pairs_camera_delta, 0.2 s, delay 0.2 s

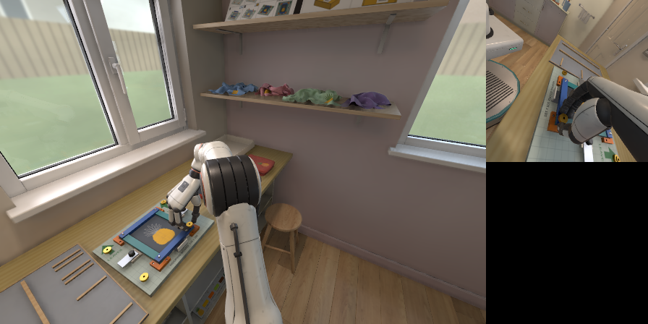R -221 247 762, 0 87 49, -69 35 -63, 20, tips 21 44 177, 34 86 178, 9 85 178, -14 57 94, -31 55 85. Base. Camera 1452, 0 -87 -49

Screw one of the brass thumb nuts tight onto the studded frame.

position x=+0 y=+0 z=+0 grip=-19 thumb thumb_x=+1 thumb_y=+15 thumb_z=-4 index index_x=-1 index_y=-6 index_z=-2 middle middle_x=-1 middle_y=-6 middle_z=-3 ring ring_x=+0 ring_y=+0 ring_z=-7 little little_x=+2 little_y=+2 little_z=-7 | base forward=+0 left=+0 turn_left=+0.0
